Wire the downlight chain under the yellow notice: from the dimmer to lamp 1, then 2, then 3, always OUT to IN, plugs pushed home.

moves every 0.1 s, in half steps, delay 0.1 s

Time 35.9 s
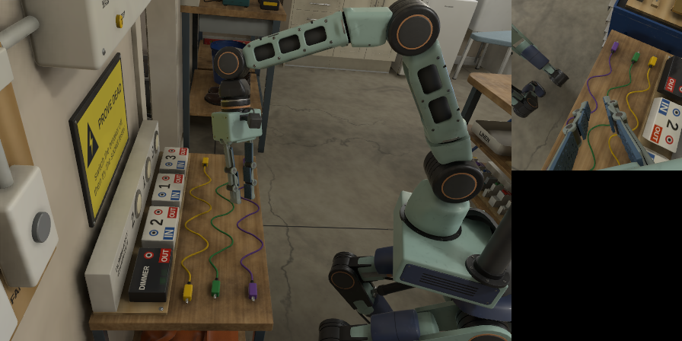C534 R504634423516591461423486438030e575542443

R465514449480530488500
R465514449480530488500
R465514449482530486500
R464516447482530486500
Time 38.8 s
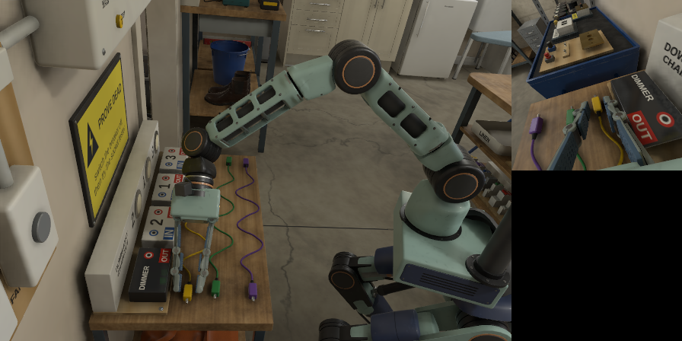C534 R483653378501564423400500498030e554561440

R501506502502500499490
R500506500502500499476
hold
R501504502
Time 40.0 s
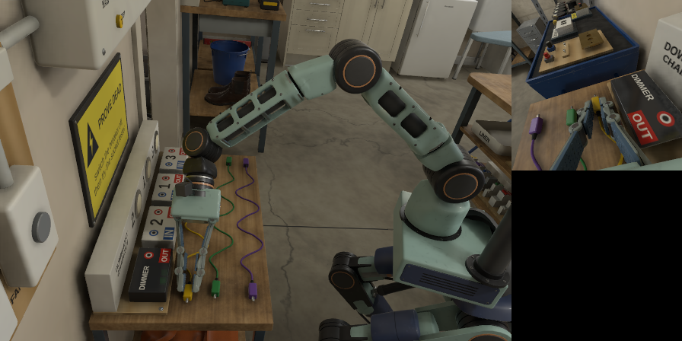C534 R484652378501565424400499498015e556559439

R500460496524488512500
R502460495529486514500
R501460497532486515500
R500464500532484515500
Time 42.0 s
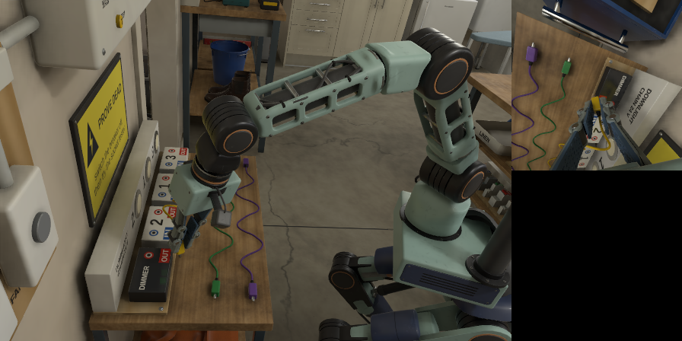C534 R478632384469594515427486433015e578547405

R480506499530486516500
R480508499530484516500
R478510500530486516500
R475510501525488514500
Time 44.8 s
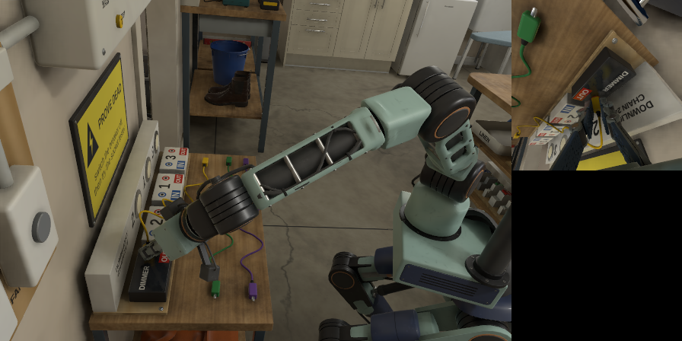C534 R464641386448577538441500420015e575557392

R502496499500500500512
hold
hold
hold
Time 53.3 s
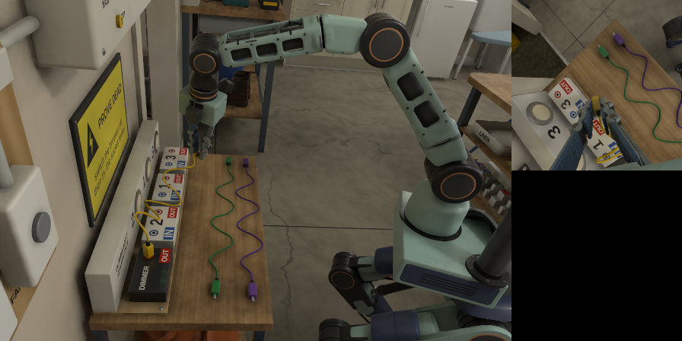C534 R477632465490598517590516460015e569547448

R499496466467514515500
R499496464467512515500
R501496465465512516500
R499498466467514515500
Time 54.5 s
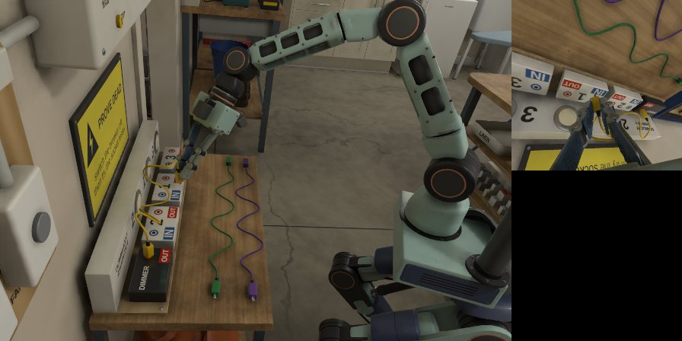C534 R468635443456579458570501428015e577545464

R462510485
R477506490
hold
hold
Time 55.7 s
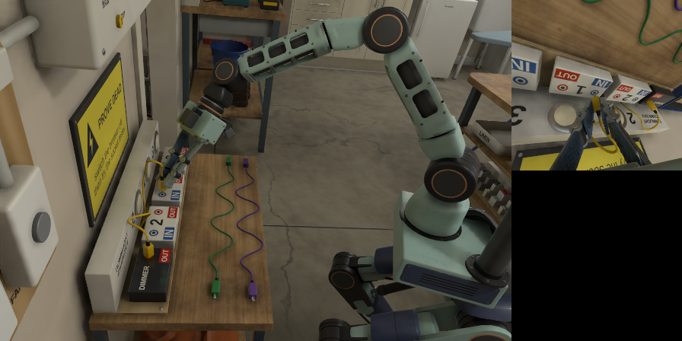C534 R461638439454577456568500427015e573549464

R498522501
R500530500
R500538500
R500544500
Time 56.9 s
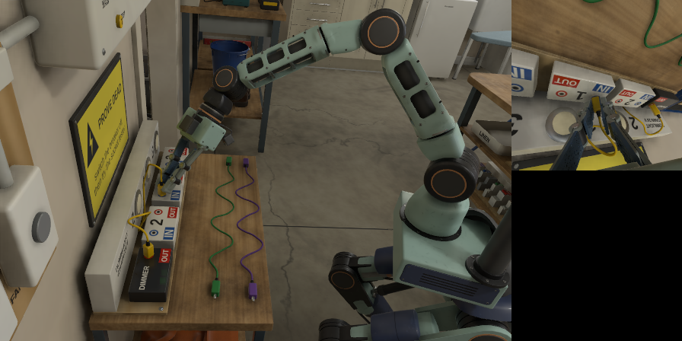C534 R461641439453577456568500427015e572550465

R503498501
hold
R503498501500500500512
hold
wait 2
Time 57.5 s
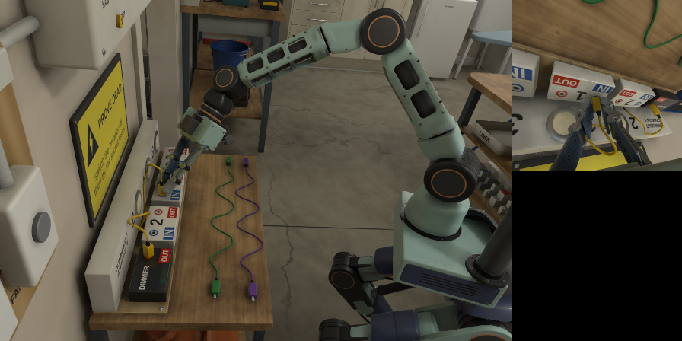C534 R461641440453576456568500427026e572550465

R503500501
R513494512
R525488525501498497500
R532484533509496494500
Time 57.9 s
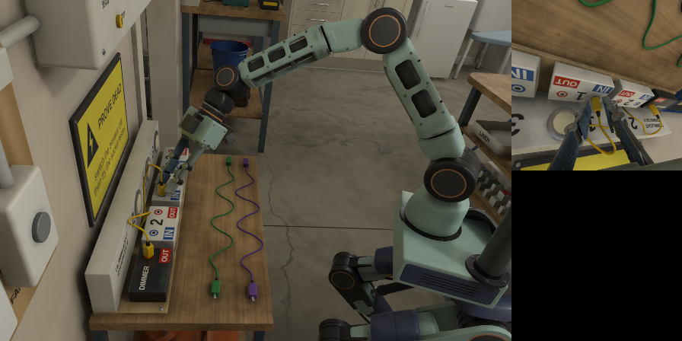C534 R463640441453577456568500427027e574548466

R535480534518492491503
R535478529525490488500
R531476529530488484500
R527478526532488483500
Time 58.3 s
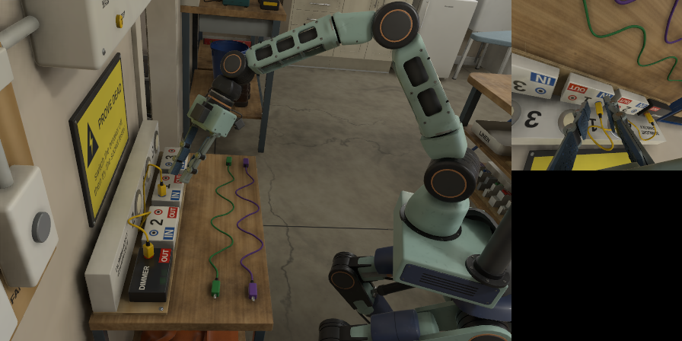C534 R471636448461585465573505432030e578544460

R525482525532488483500
R526486522532488483500
R527490519532486483500
R527494519532486483500
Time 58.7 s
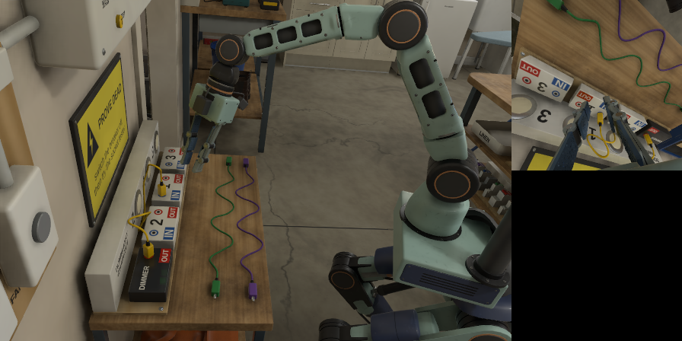C534 R476632454474595484580511440030e577542453

R527498519535488484500
R526500516535488484500
R527500513532486483500
R526502516532488483500
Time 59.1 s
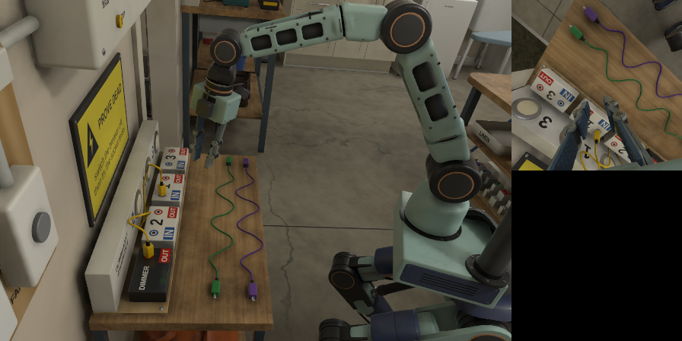C534 R482631457486599506586515452030e576542446

R526504516532488483500
R527504515532488483500
R527506515532488483500
R526506516532488483500
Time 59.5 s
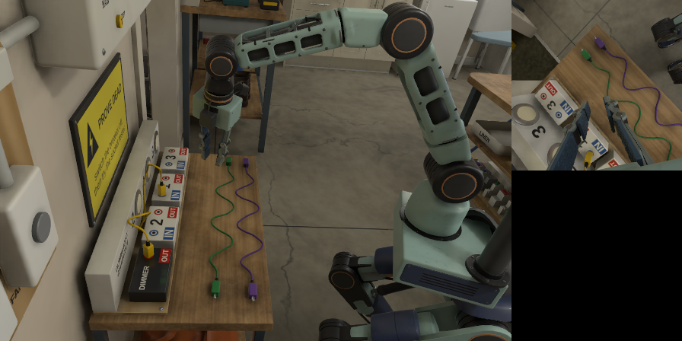C534 R488632461496596529592514464030e574543440

R524510516532486483500
R523512521533486485500
R520514522533488485500
R516518524532488483500
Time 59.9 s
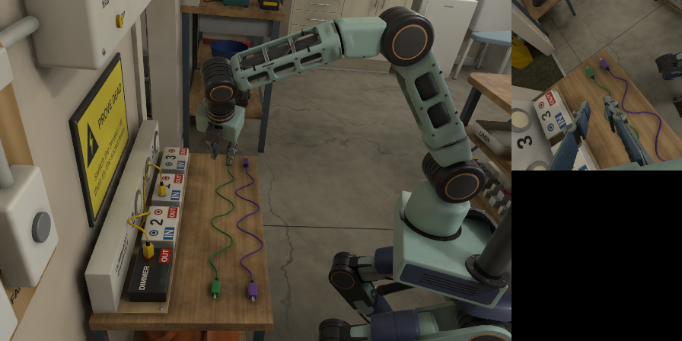C534 R493634465503586551597511476030e571545434

R511524528532488483500
R505526530531488486500
R501528530529488486500
R497526525522492489500
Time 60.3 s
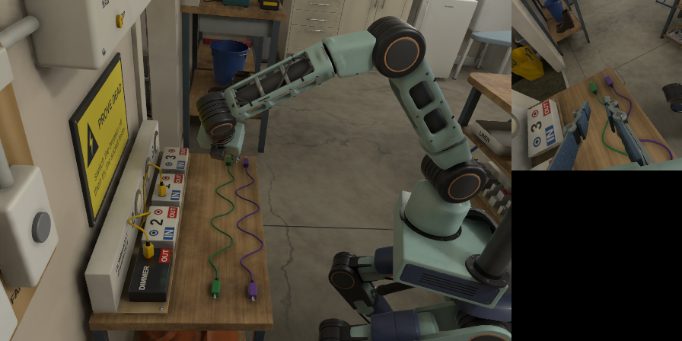C534 R495639471507571570599504487030e565550429

R495520519514496492500
R496510512
R499504503502498499500
R500500500
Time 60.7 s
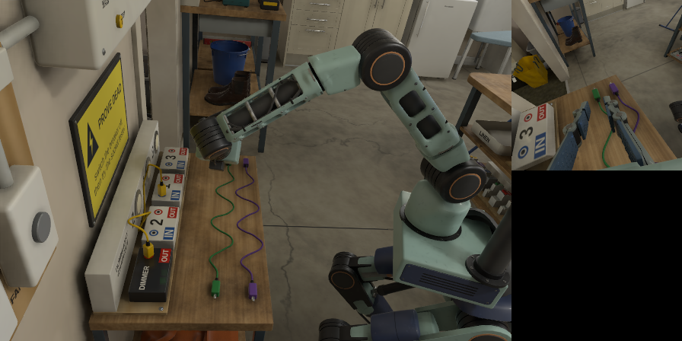C534 R494642475508564576599500490030e562553428

hold
R499502503
R502508516500496500500
R507516534500490500500
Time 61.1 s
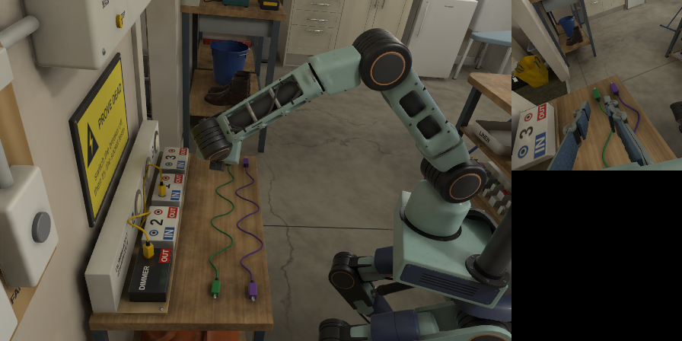C534 R494643475507564577600500491030e562553428

R508524548500488500500
R507530551498488501500
R505534541498492501500
R502532523
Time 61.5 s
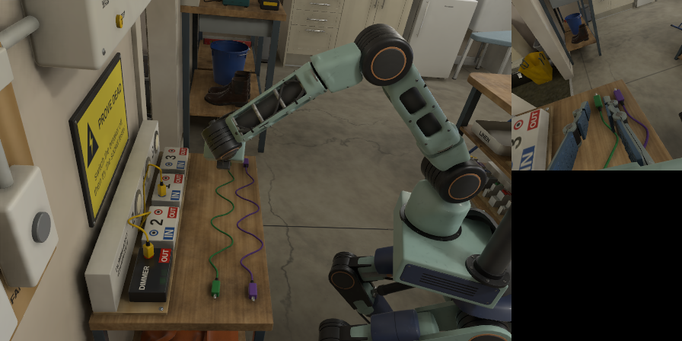C534 R495648485501564577600500499030e563552432

R502530510
R501524504
hold
hold
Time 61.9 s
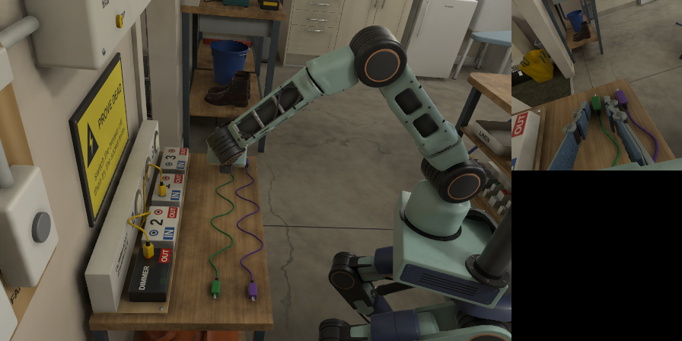C534 R495653487500564577600501499030e562553432

R500508500499500498490
R500508500499500498490
R500508500499500498490
R504508500499500498476
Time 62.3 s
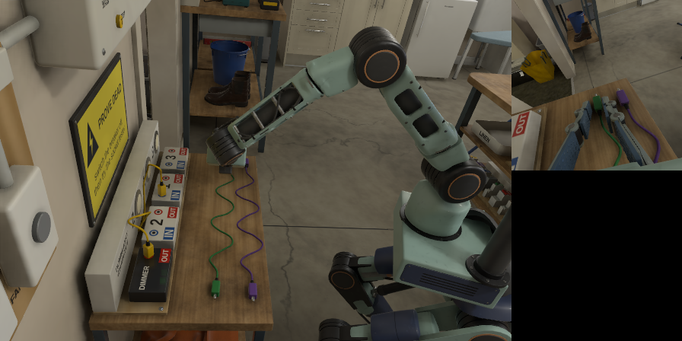C534 R495653487500564577600501500020e561553432

hold
hold
R504508500
hold
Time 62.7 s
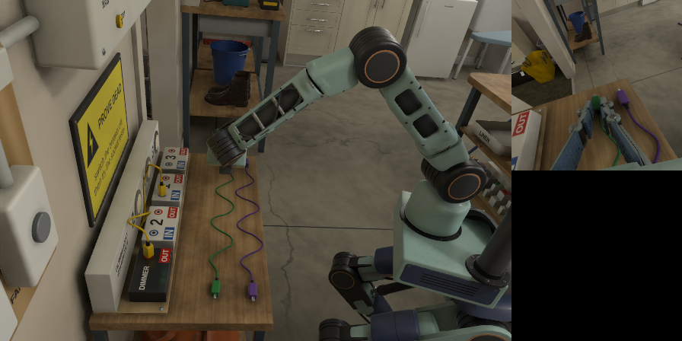C534 R495653487499563577600501500015e561553432

hold
hold
R504490500496502500500
R503470501492504501500
R496446501481508507500
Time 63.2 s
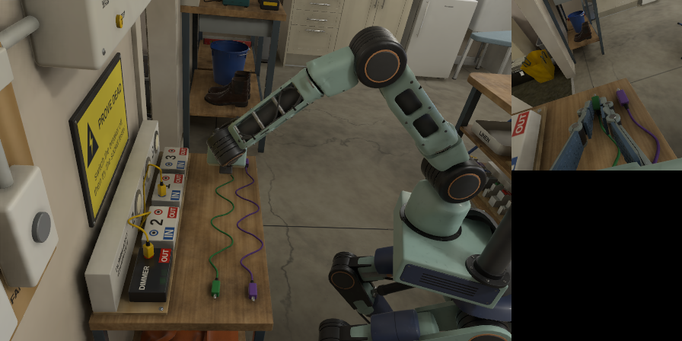C534 R495652488500565576600501499015e563551433

R492438497472512511500
R487440490468514512500
R483450479467514515500
R479464474467516515500
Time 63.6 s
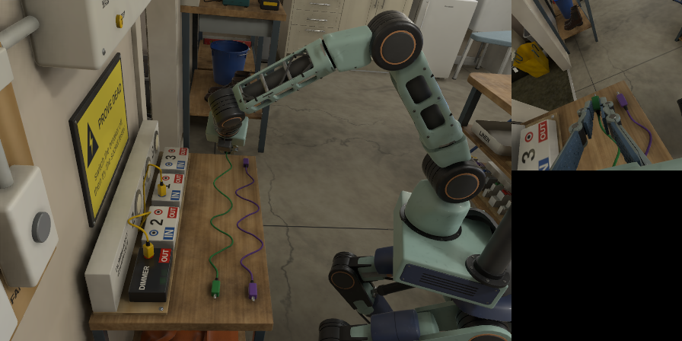C534 R493639486500579561599508490015e571545440

R478476470466516513500
R478486470466514513500
R478490470467514515500
R478492472467514515500
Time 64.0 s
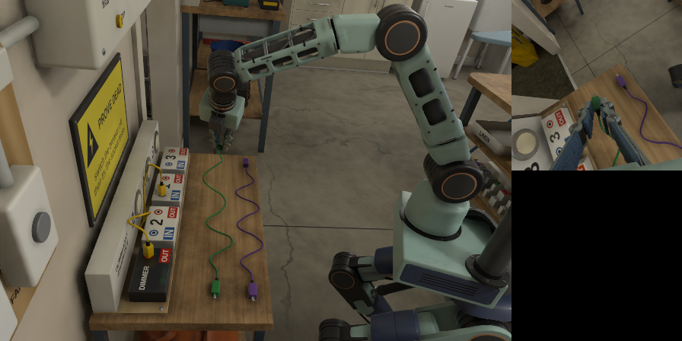C534 R489634480497591540596514476015e573544445

R479494474467514515500
R481492473465514516500
R482494475465514516500
R482496475467514515500
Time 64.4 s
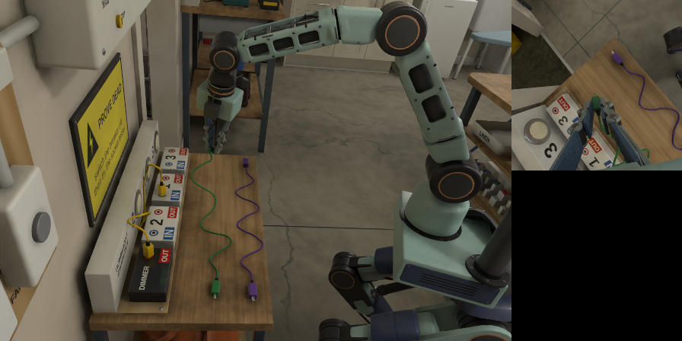C534 R484633473489598517591517462015e575543451

R482496475467514515500
R482496475467516515500
R482498475466514513500
R480500476465514516500
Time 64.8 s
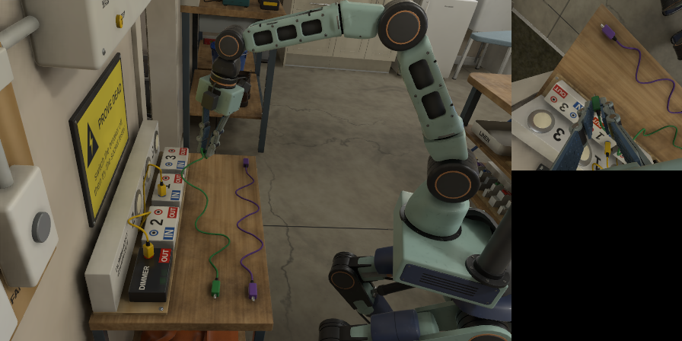C534 R480632468479598495584515448015e578543456

R477502479465514516500
R475504480467514515500
R470508479467514515500
R467508481465516516500
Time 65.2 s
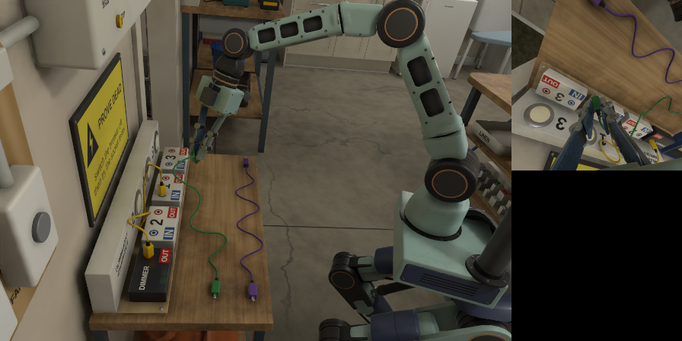C534 R475633463467591474577510437015e579544463

R463508482467514515500
R459512484471512514500
R457514485476510510500
R457512483487506505500
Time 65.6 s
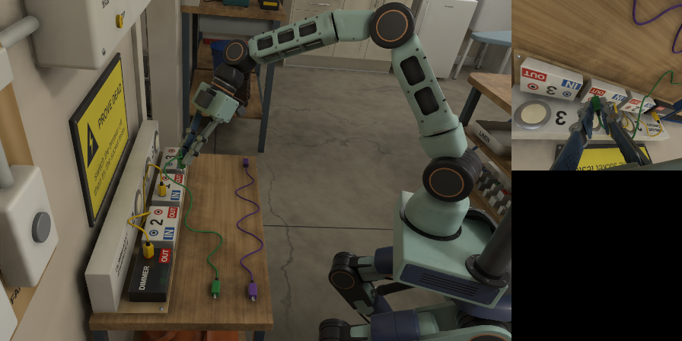C534 R467635459455579458570501428015e576549471

R459510484
R476506488501500502500
hold
hold
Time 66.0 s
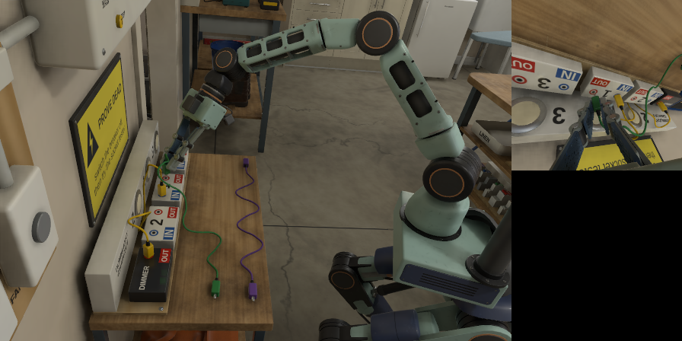C534 R460637456454577456569500427015e572553472

hold
hold
R500506500
R498512501
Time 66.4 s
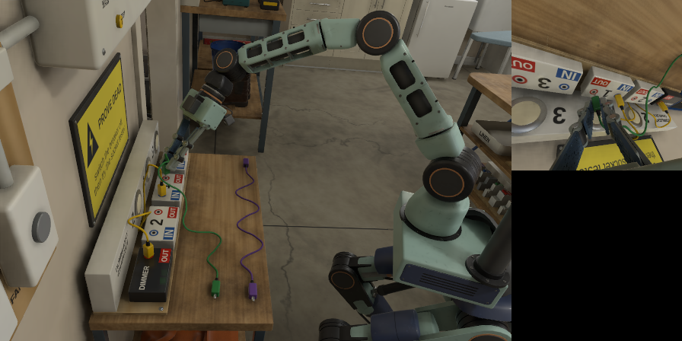C534 R460637456453577456569500427015e572553472

R500516500
R500516500
R502522499
R502532499
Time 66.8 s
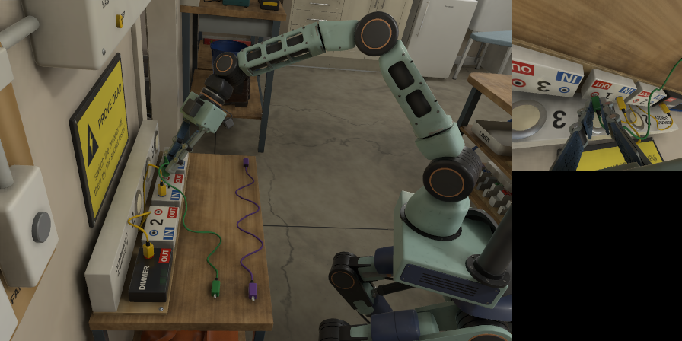C534 R460639456453576456569500427015e572554473

R502538499
R500544500
R500544500
R502534499
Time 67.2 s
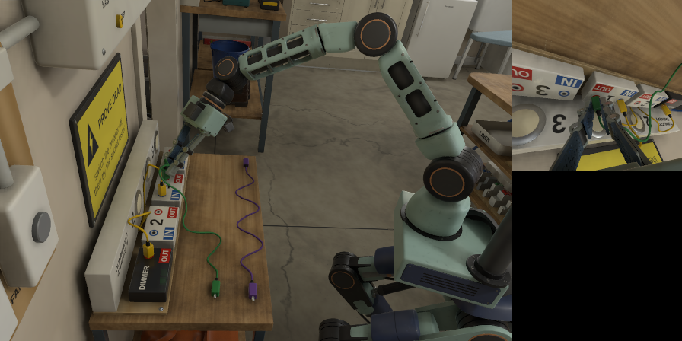C534 R460641456451575455569501427015e572554474

R502526499
R502518499
R502508499
R502498499
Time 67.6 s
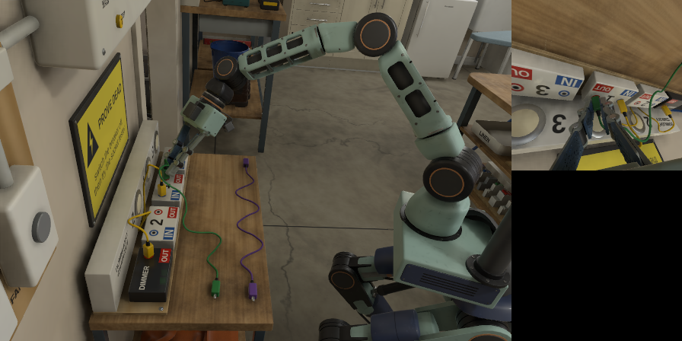C534 R460641456452576456568500427015e572554473

hold
R503496501
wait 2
R503496501499500498512
hold
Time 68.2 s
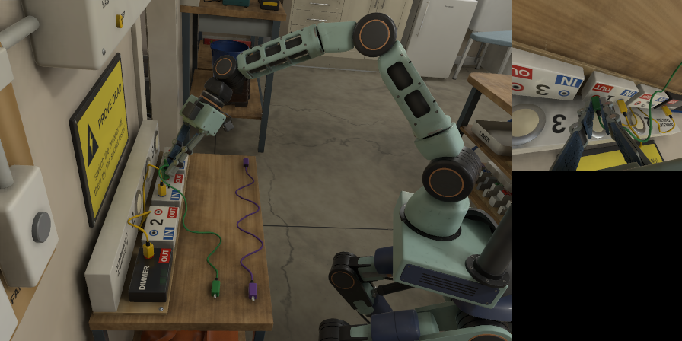C534 R460641456453576456568500427015e572554473

hold
hold
R507500506
R520494518e514488499
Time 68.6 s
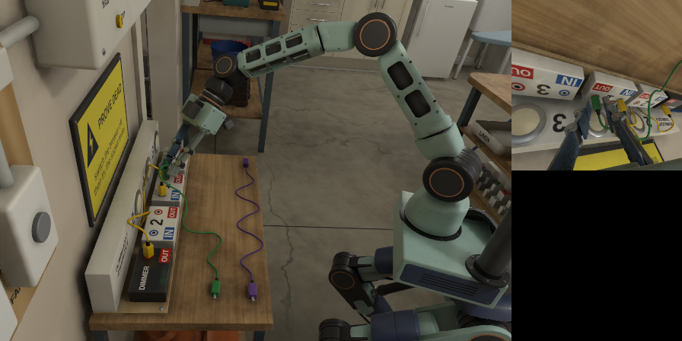C534 R460640457453577456568500427027e572554473

R533486530499504496500
R540480536496510491500
R542478537493516481503
R541476533490522476500
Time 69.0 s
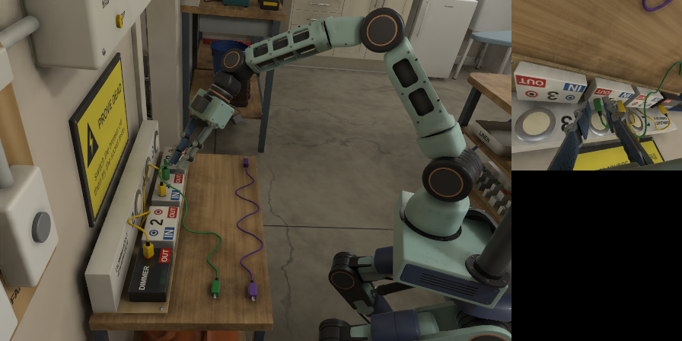C534 R467637463455578457564495424027e577549472

R538478521490524474500
R539480502488524475500
R538488481488526475500
R529494465490526474500
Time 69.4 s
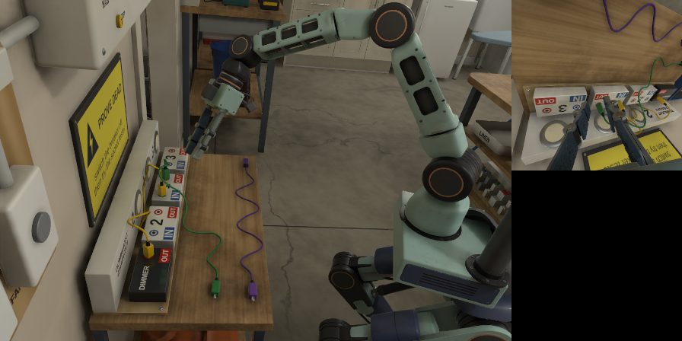C534 R476633466462582458546477414030e580545468

R521498455489524472500
R516502453489524472500
R517502455490524474500
R516500453490524474500
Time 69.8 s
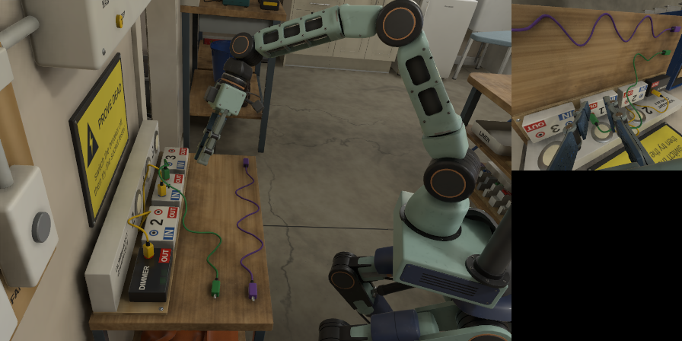C534 R481632457470585457523463410030e580543462

R515500456488526475500
R513502456488526475500
R515502457488524475500
R514500458490524474500
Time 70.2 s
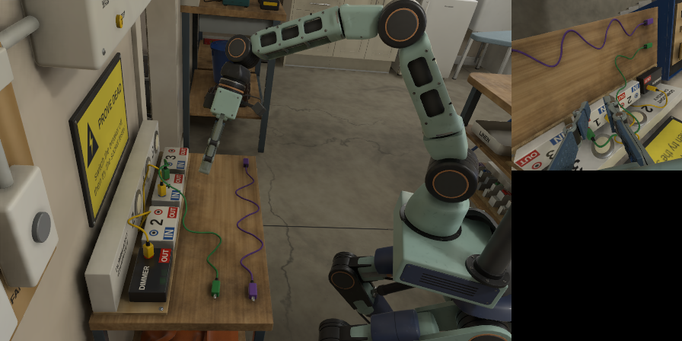C534 R484632447478587455498454411030e578543458

R514500458489526472500
R514500458487526473500
R514502460488524475500
R514500458488524475500
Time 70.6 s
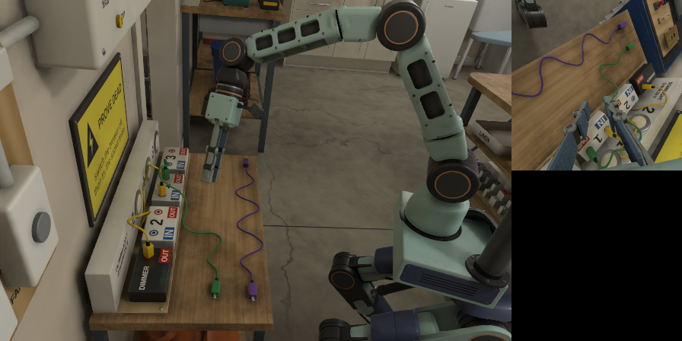C534 R487632438486586451471449419030e577543455

R512500459490526474500
R512502459490526474500
R512502459488524475500
R512502461488524475500
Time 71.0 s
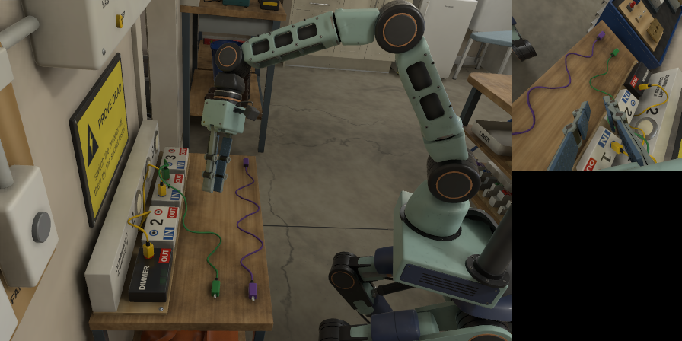C534 R490633429493584446447451431030e575544452

R512500461488526475500
R514500460488526475500
R514502458488526475500
R512502459490524474500
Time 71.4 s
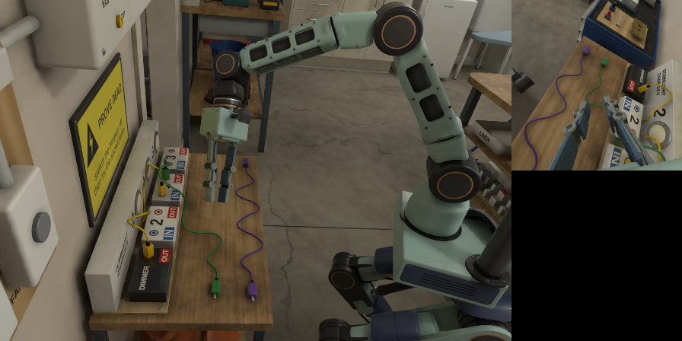C534 R493633420497580440426458447030e574544451

R512502459490524474500
R513504456488526475500
R513506456488526475500
R510508455488524475500
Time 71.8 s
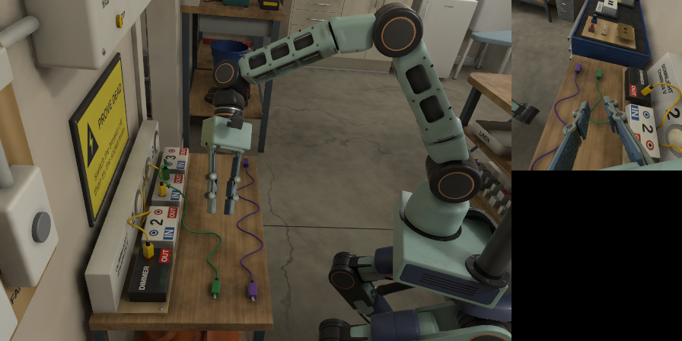C534 R496634411500575434411470466030e573544449

R506514455488524475500
R503518454490526474500
R501522454490526474500
R500526455489524477500
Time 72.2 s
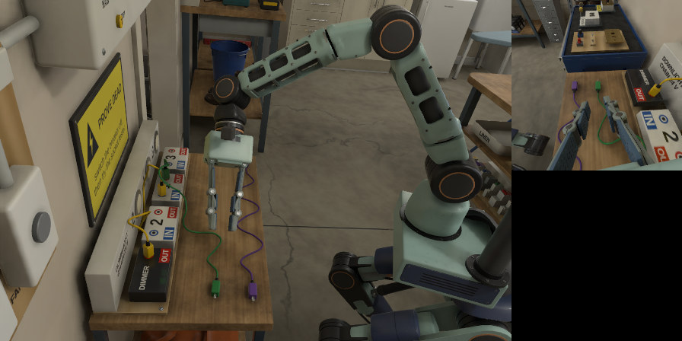C534 R497637401501569428402487486030e571546447

R497528460490520480500
R495524470495514487500
R495516481497508493500
hold
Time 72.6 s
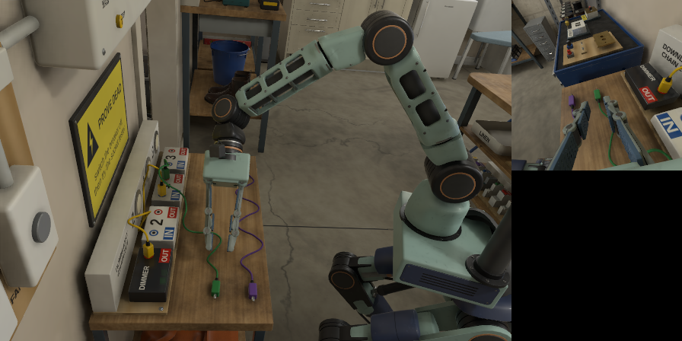C534 R496642393500565424400500500030e567548446

hold
hold
R500500500
R501506491
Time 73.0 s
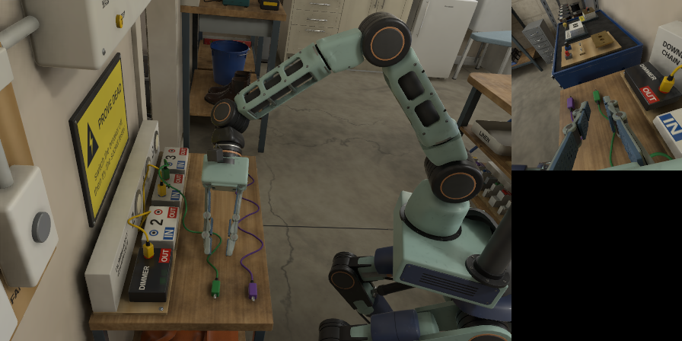C534 R496643393500564423400500500030e567548446

R501514474500496500500
R502522461500492500500
R500528455500492500500
R499532460500494500500
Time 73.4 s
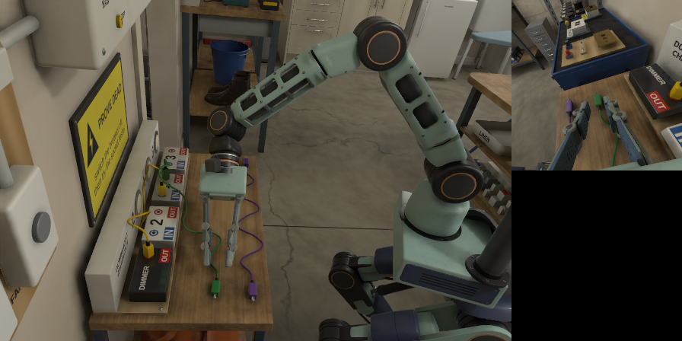C534 R496647386503564423400501496030e564551444

R500534472
R501532487
R502524493
R501516497
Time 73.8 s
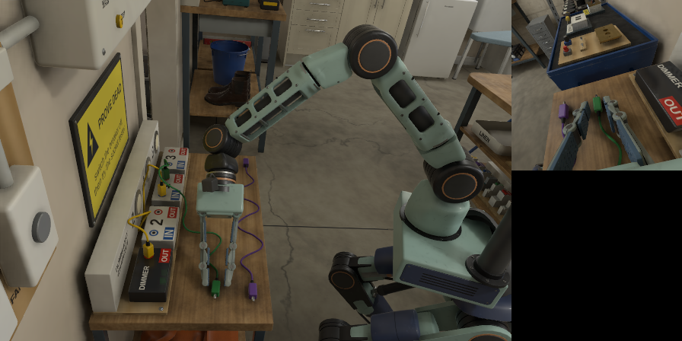C534 R496654381504564423400501495030e560555443

hold
hold
R500508500502500499490
R502508499502500499490
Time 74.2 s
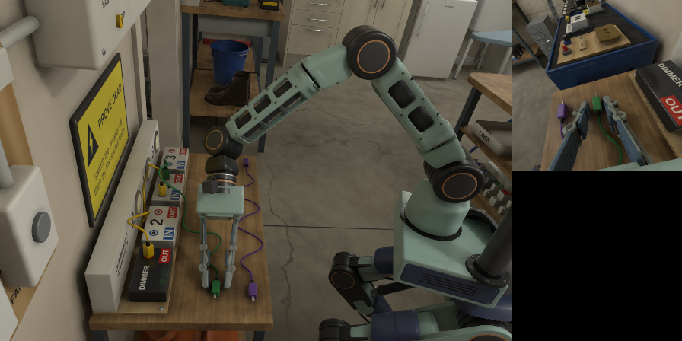C534 R496654381504564423400500495028e560555443

R502508499502500499490
R500508500502500499480
hold
hold
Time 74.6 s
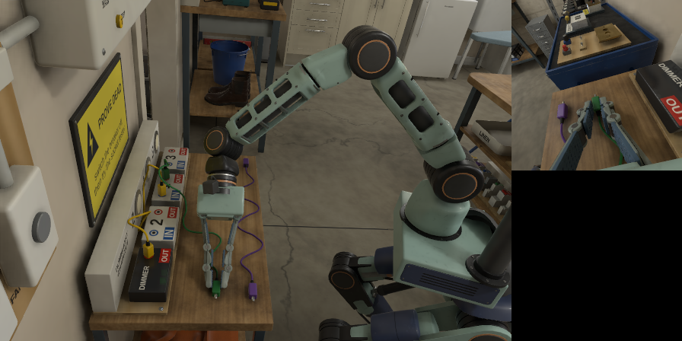C534 R496654381504564423400500495015e560555443

hold
hold
hold
hold
R500492500503498501500
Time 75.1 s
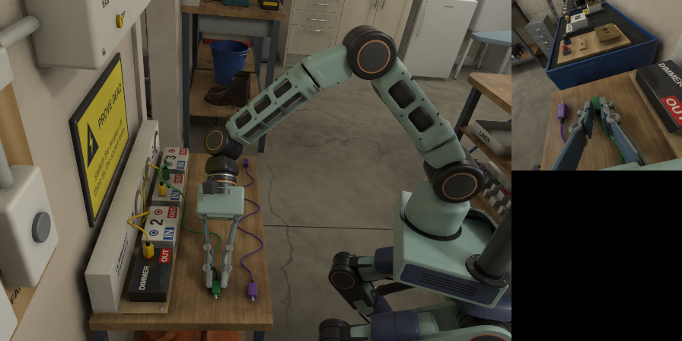C534 R496654381504564423400500495015e560555443

R500474500506496504500
R497454499514490509500
R496448500523486515500
R491450504528484517500
